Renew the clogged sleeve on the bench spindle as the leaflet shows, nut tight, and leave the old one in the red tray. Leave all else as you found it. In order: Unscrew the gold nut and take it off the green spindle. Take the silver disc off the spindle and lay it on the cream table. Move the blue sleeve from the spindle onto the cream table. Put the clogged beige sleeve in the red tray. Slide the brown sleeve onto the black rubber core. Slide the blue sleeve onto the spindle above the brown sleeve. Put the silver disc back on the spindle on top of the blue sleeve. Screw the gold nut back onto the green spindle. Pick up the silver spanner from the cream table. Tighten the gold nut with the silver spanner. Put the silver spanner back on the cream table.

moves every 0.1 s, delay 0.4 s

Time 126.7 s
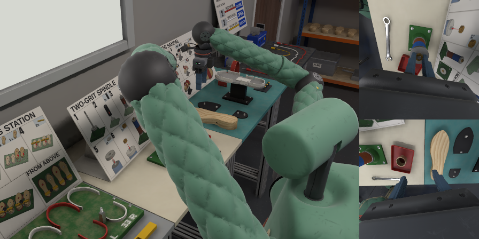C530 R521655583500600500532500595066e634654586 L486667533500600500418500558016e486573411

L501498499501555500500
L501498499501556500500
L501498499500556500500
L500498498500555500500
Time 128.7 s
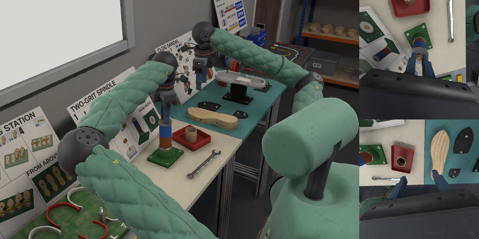C530 R521655583500600500532500595066e634654586 L486667533500600501531501405016e447620412

L500499498500556500500
L500499498500555501500
L500499498500550501500
L500499498499534501500
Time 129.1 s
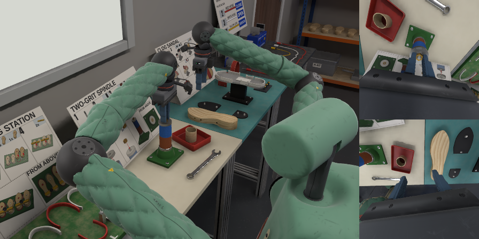C530 R521655583500600500532500595066e634654586 L486667533500600500451500413016e445628414

L500499498499517500500
L500499498500507500500
hold
hold
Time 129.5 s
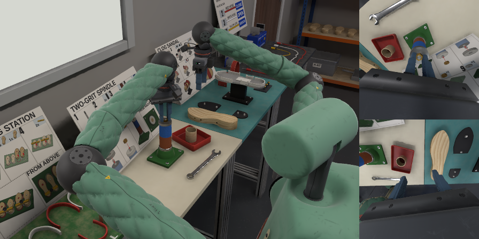C530 R521655583500600500532500595066e634654586 L486667533500600501403500474016e444634415

L500499498499500501514
L500499498499500501513
hold
hold
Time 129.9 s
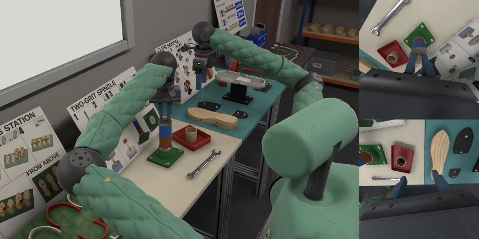C530 R521655583500600500532500595066e634654586 L486667533501600501401501489017e443636415

hold
hold
hold
hold
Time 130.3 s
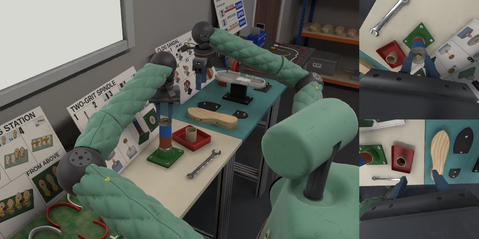C530 R521655583500600500532500595066e634654586 L486667533500600500401500489030e444635416

L501498499501492500500
L501498499501481500500
L501497498500465500500
L501497498500452500500e506488503
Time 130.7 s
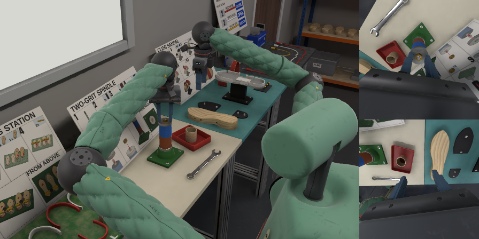C530 R521655583500600500532500595066e634654586 L486667533500600500401500489030e444635416

L500496499500446500500
L500496499500443500500
L501496499501443500500
L501497498501446500500
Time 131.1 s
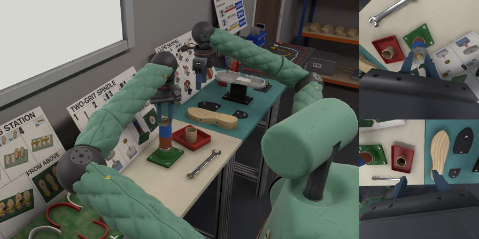C530 R521655583500600500532500595066e634654586 L486667533500600500408500462030e444633415

L500497498501458500500
L501496498500474500500
L504490498500485500500e507492505
L510484497500492500504
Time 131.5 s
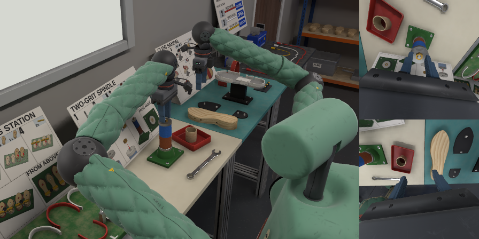C530 R521655583500600500532500595066e634654586 L486666533500600500465500406030e446626414

L523486494500490500500
L536493491500485500503
L542497490500482500500
L542498490500481500503
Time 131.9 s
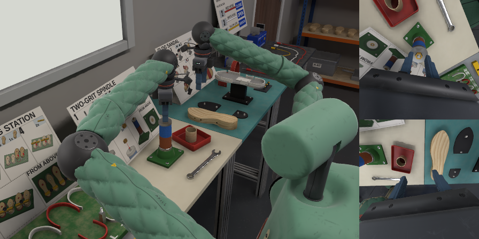C530 R521655583500600500532500595066e634654586 L487665533500600500510500400030e447621413

L541500491500481500500
L541501491501481499500
L537506491501481499500e513491510
L532513491500481500504
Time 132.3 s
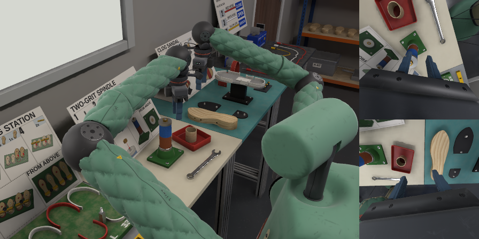C530 R521655583500600500532500595066e634654586 L500661530499600500530500405037e451615414

L526524493500482500500
L520536495500482500500
L511545497500483499500
L505549498500485499500
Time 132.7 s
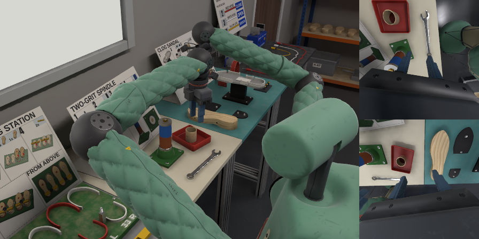C530 R521655583500600500532500595066e634654586 L517663527500600500556501417040e456610416

L501539498500489500500
L501528498501492500500
L501513499501496500500
hold
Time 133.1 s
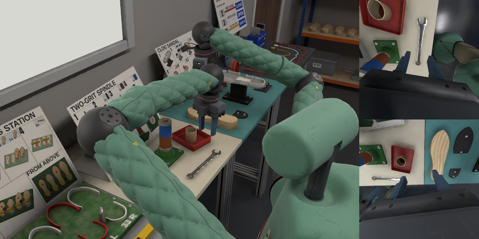C530 R521655583500600500532500595066e634654586 L525678526500600500576500435044e458610419

hold
hold
L501506498500500500503
L502514498500501500494
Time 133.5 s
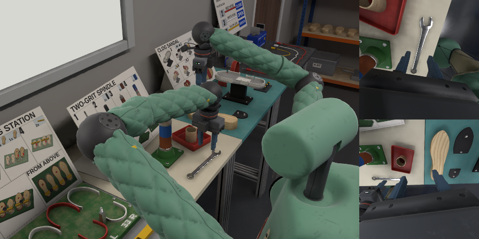C530 R521655583500600500532500595066e634654586 L525691526500600500583500445044e457614421

L502522498
L502527498
L501526498e501514510
L501522499500500500496e502511509
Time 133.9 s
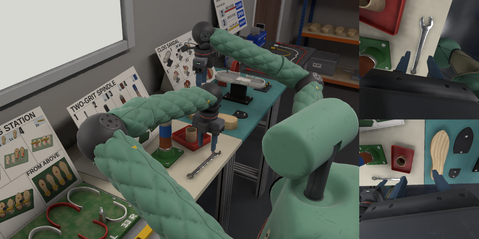C530 R521655583500600500532500595066e634654586 L526693525500600500583500445046e457615421

L501514499e501510507
L501509498
L501504498
hold
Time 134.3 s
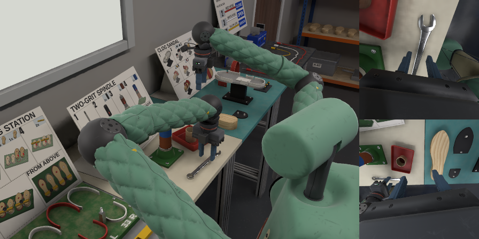C530 R521655583500600500532500595066e634654586 L526704525500600500583500444034e456619424

hold
L500498499500500500475
hold
hold
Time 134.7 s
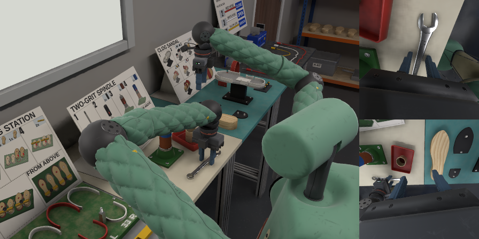C530 R521655583500600500532500595066e634654586 L526709525500600500583500444034e456621425

hold
hold
hold
hold
hold
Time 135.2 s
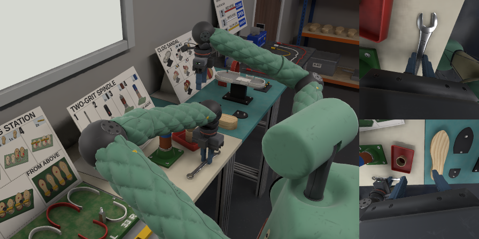C530 R521655583500600500532500595066e634654586 L526708525500600500583500444016e456621425

L501488499
L501476499
L501461499
L500451498
L500445499
L500444499
L501445499
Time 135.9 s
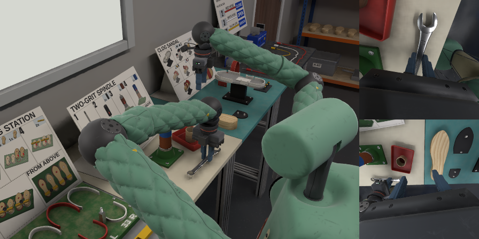C530 R521655583500600500532500595066e634654586 L526704525500600500583500444017e456619424

L500445499
L499454498500496500500
L498462498500491500500e509483497
L496477497500486500500e508486497
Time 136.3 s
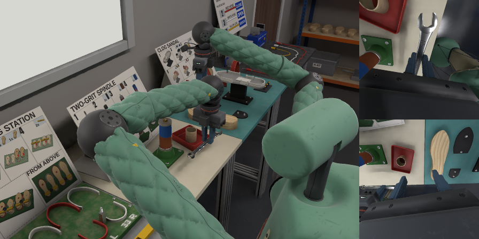C530 R521655583500600500532500595066e634654586 L526682525500600500583500444017e458611420

L495491497500483500500
L494498497500482500500
L494498498500482501500
L494498497500482501500
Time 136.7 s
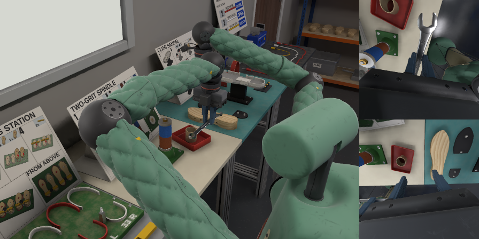C530 R521655583500600500532500595066e634654586 L526663525500600500586500449017e461602416

L494498497500482500500
L495498497501482500500
L494498497501482500500
L494498497500482500500
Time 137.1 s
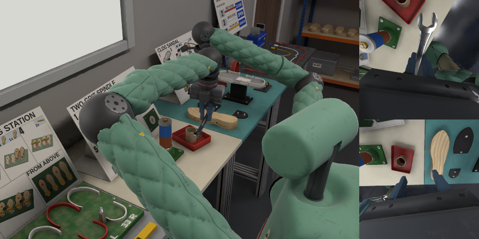C530 R521655583500600500532500595066e634655586 L523661524500600500596500473017e462597413

L494498497500482500500
L495499497500482500500
L495499497500482500500
L494498497500482500500
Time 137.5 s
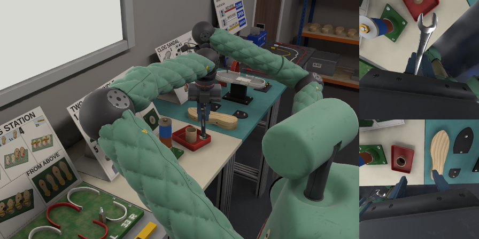C530 R521655583500600500532500595066e634654586 L520661524500600500600500500017e464593410

L494497497500482500500
L494498497500482500500
L494498497500482500500e508492501
L495498497500482500500
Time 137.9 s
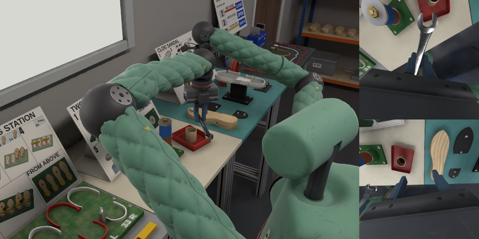C530 R521655583500600500532500595066e634655586 L517661523500600500596500527017e465590408

L495498497500482501500
L494498497500482501500
L494498497500483500500
L494500497500482500500
